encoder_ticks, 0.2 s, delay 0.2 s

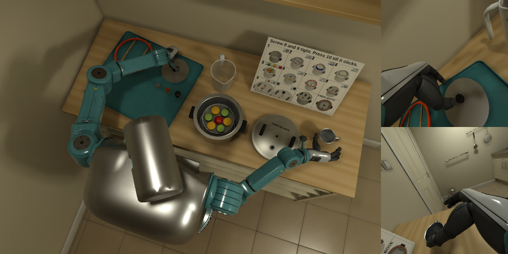R joints 4 4 37 105 -28 -45 104, 422 -603 156, 84 -29 -45, -33 -94 0, 92, tips 15 -7 124, 21 101 125, 4 100 125. L joints 78 25 -100 64 51 -45 61, 632 180 95, 0 0 -100, -100 0 0, 26, tips 15 -18 124, 15 -76 126, 7 -43 74. Torso joints 419. Base. Camera -42 -202 1395, 27 14 -95, 32 -95 -5
2095,2097,2474,3242,1735,1534,3234,92,15,-7,124,21,101,125,4,100,125,2937,2335,909,2779,2623,1533,2737,26,15,-18,124,15,-76,126,7,-43,74,419,0,0,2048

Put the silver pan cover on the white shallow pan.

2095,2097,2474,3242,1735,1534,3234,93,15,-8,124,21,101,125,4,100,125,2895,2320,909,2737,2594,1570,2745,26,15,-18,124,15,-76,126,7,-43,74,419,0,0,2048
